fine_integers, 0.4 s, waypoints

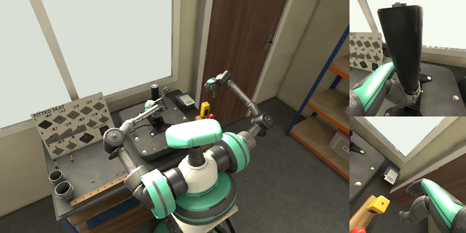R 498 -418 1051, 2 -14 -99, 99 -13 4, 55, tips 15 12 125, 21 82 126, 4 82 126, -13 83 122, -28 85 109. L 625 -76 973, 29 -43 -86, -83 -56 0, 51, tips 16 -13 124, 24 -79 125, 6 -79 125, -10 -43 56, -22 -42 51. Base. Camera -298 363 1914, 60 -38 -71, -52 -85 2
49763,-41808,105104,22768,19841,-1099,5532,1495,1187,12463,2087,8227,12555,381,8210,12566,-1251,8257,12159,-2771,8469,10938,62520,-7612,97254,24804,-13170,6868,5150,1551,-1280,12445,2372,-7948,12519,632,-7912,12506,-1000,-4325,5584,-2172,-4161,5133,0,0,0

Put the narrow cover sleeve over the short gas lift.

49727,-41784,105148,22799,19880,-1189,5558,1500,1166,12462,2084,8246,12556,384,8228,12569,-1248,8275,12160,-2763,8475,10935,62520,-7612,96454,24767,-13172,7001,3675,1693,-3589,12114,2257,-6838,12392,623,-6693,12216,-1031,-4270,5595,-2101,-4075,5214,-11,-7,3
